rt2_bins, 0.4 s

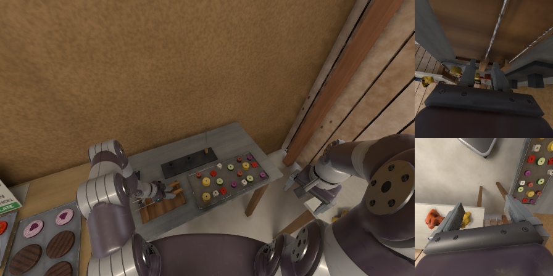R 248 -306 385, 0 0 -100, 76 65 0, 94. L 418 203 42, 28 -57 -77, 89 46 -1, 36. Base. Camera 22 1 910, 68 1 -73, 1 -100 0

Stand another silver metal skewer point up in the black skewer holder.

0 128 128 128 128 128 128 0 128 128 121 129 127 128 228 128 128 128
